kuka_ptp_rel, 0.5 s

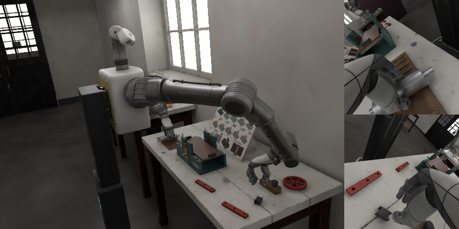R joints 69 73 -123 76 -23 60 36, 480 -439 104, 0 0 -100, -46 89 0, 27, tips 15 29 134, 25 72 135, 6 72 135, -11 72 131. L joints 42 81 -104 85 -18 40 42, 396 451 25, 0 -1 -100, 1 100 -1, 32, tips 15 -26 134, 24 -75 135, 7 -75 135, -11 -76 131. Torso joints 854. Base. Camera -209 -1280 794, 34 89 -31, 92 -39 -11

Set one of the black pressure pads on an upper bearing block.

R: PTP_REL {A1 -2.40, A2 -1.22, A3 0.58, A4 -1.83, A5 0.80, A6 -0.53, A7 -1.69}
R: GRIP(42.2)
R: SET_thumb({thumb_x -1.7, thumb_y -8.6, thumb_z 0.0})
R: SET_index({index_x -0.1, index_y 8.1, index_z -0.2})
R: SET_middle({middle_x 0.6, middle_y 9.1, middle_z 0.9})
R: SET_ring({ring_x 0.0, ring_y 9.9, ring_z 0.6})
L: PTP_REL {A1 2.27, A2 3.06, A3 -0.42, A4 3.61, A5 -1.94, A6 0.08, A7 2.62}
L: GRIP(16.1)
L: SET_thumb({thumb_x 2.0, thumb_y -14.0, thumb_z -7.9})
L: SET_index({index_x -0.8, index_y 10.5, index_z -4.2})
L: SET_middle({middle_x -0.9, middle_y 6.6, middle_z -2.6})
L: SET_ring({ring_x -0.1, ring_y -0.5, ring_z -0.9})
